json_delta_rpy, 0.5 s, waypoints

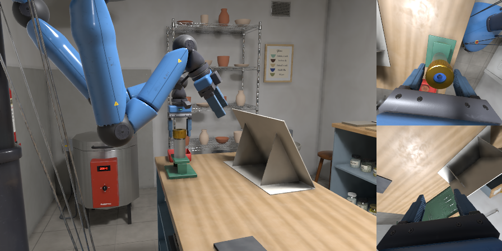R 452 -329 315, 46 -28 -84, 81 52 27, 70. L 549 -30 176, 0 0 -100, -84 54 0, 69. Base. Camera -271 -897 414, 70 70 -17, 70 -71 -1

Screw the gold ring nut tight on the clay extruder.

{"right": {"position": {"x": -0.1, "y": -0.3, "z": 0.1}}, "left": {"position": {"x": -0.6, "y": 0.0, "z": 0.2}, "rotation": {"roll": 0.1, "pitch": 0.0, "yaw": 21.2}, "grip": 0.30}, "base": {"forward": 0.1, "left": -0.1, "turn_left": 0.0}}
